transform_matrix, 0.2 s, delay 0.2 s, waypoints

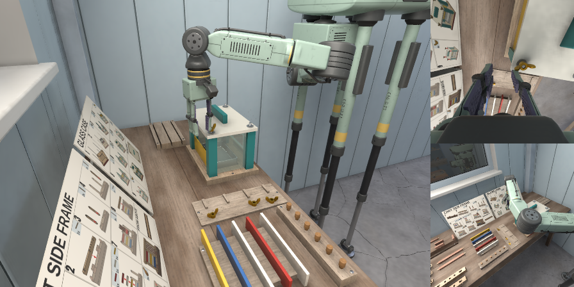R 710 168 940, 0 0 -100, -98 -18 0, 37. Base. Camera 921 868 1252, -31 -84 -45, -94 35 -1
matrix: 0.181 -0.983 -0.005 0.710 -0.983 -0.181 0.000 0.168 -0.001 0.005 -1.000 0.940; gripper: 0.037
base: 0.000 0.000 0.000

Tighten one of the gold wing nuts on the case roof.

matrix: 0.434 -0.901 -0.004 0.710 -0.901 -0.434 0.001 0.141 -0.003 0.003 -1.000 0.940
